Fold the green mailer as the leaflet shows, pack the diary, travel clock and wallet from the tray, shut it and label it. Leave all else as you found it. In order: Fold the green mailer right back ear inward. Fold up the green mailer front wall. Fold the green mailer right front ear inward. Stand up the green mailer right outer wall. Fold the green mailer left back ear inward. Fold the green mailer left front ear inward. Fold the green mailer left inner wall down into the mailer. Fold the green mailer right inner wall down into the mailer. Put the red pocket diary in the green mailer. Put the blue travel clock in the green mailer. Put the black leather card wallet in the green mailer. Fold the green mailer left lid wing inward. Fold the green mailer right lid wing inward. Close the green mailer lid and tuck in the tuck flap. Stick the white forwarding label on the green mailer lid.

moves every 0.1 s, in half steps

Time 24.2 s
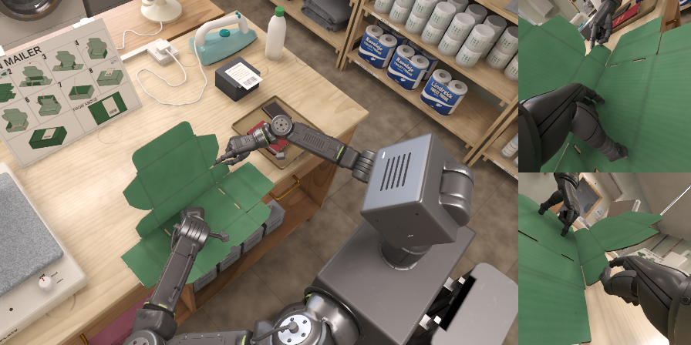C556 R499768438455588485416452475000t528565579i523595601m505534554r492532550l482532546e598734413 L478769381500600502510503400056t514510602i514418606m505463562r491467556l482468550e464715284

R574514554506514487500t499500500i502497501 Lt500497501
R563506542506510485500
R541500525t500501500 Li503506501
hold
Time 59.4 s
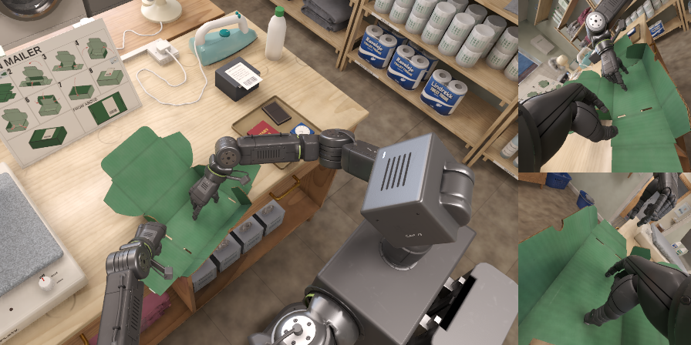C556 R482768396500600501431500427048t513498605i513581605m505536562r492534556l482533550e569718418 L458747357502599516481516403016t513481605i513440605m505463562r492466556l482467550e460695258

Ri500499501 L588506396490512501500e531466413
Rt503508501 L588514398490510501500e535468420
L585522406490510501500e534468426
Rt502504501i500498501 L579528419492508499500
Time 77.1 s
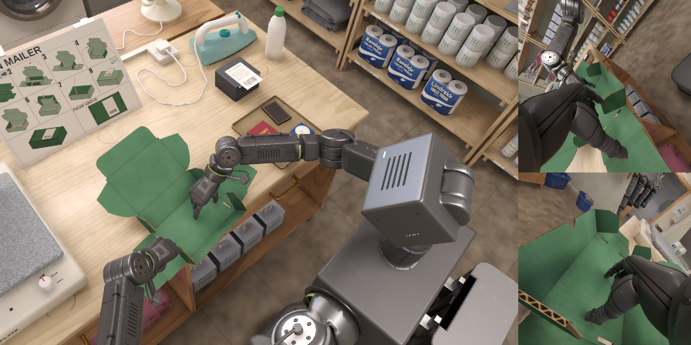C556 R482768396499600500431499427045t513500605i513578606m505536562r492534556l482533550e569718418 L460750347490598515434505425058t513510603i513416605m505463562r492466556l482467550e461694255

Ri500498500 L465474459487494478500i500493498
L473484460i500497499
L479496457500502500500
Ri500499500 L484508452508506515500
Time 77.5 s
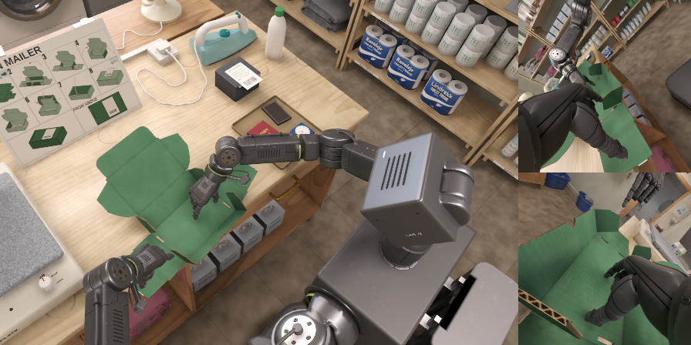C556 R482768396499600500431499427045t513500604i513579606m505536562r492534556l482533550e569718418 L456748341496599511436506424060t513510603i513412604m505463562r492466556l482467550e462692252

L489516448517510528500
L491520448522512535500
Rt504507501i500500501 L493524449523514537500
L493524449523514537500
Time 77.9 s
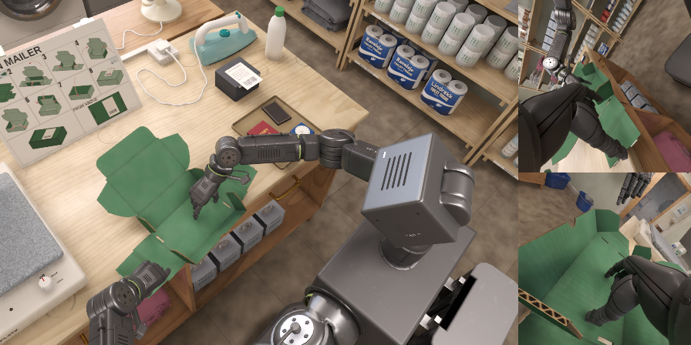C556 R482768396499600500431499427045t513500604i513579606m505536562r492534556l482533550e569718418 L454751333480595523430502429060t513510603i513411604m505463562r492466556l482467550e467688242

L493526449523514539500
Ri500501499 L491526446525514538500
Rt503506501i500502499 L493528449525514538500
L490526450523512537500
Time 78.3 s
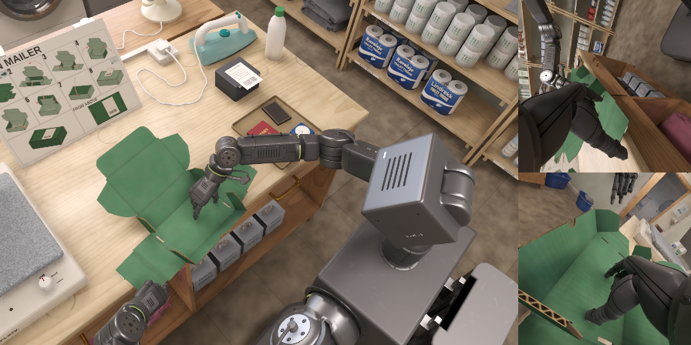C556 R482768396499600500431500427044t513501604i513578606m505536562r492534556l482533550e569718418 L452755325463585538425497434060t513510603i513411604m505463562r492466556l482467550e472684234

Rt503505501i500502499 L495520463517508528500
Ri501503500 L495510479
hold
hold
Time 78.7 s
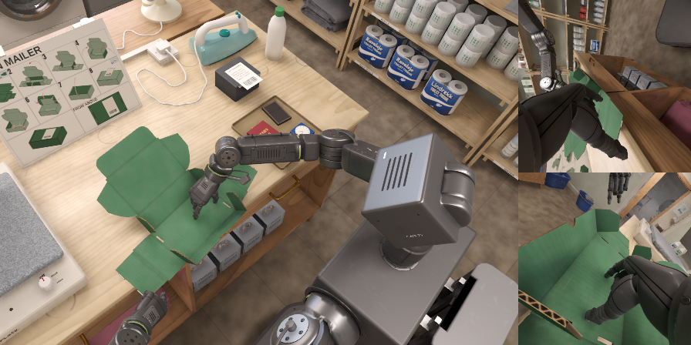C556 R482768396499600500431500428044t514501605i513579606m505536562r492534556l482533550e569718418 L451756321456578544424493436060t513510603i513411604m505463562r492466556l482467550e475681231

Rt502504501i500504499
hold
Rt502503501i500505499
hold
Rt502502500
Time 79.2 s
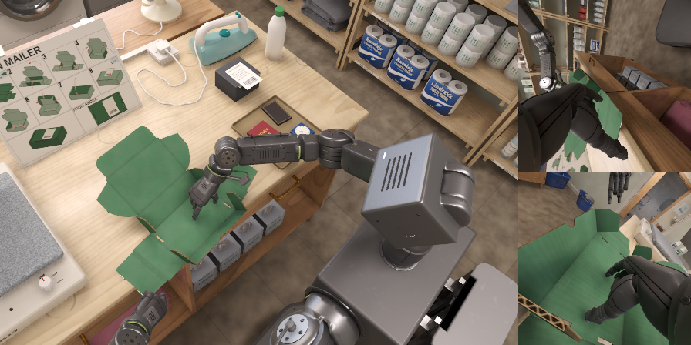C556 R481768396500600501431501428047t513500605i513582605m505536562r492534556l482533550e569718418 L451756321456579544424493436060t513510603i513411604m505463562r492466556l482467550e475681231

Rt503503500
hold
Rt502502500
Ri500500499
Ri500499500 L502500500
